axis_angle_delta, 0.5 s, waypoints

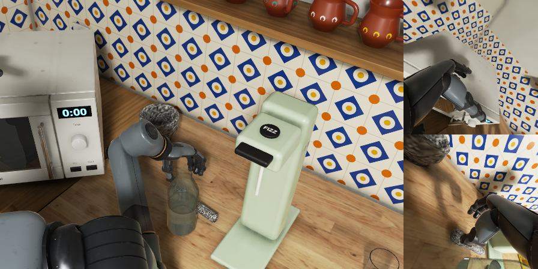R 530 -419 981, -16 -19 -97, 54 -84 8, 56, tips 17 10 124, 27 83 125, 6 83 125, -16 83 121. L 616 22 1305, 32 -86 -40, -86 -44 26, 96, tips 17 13 122, 29 -106 124, 6 -107 125, -18 -107 121. Camera -291 -247 1831, 74 -20 -64, -20 -98 6

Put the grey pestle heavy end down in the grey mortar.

right position: -0.5 0.5 -0.5; rotation: -0.15 0.46 0.88 1.5; thumb: 0.0 0.0 0.0; index: 0.0 0.0 0.0; middle: 0.0 0.0 0.0; ring: 0.0 0.0 0.0
left position: 0.0 0.0 0.0
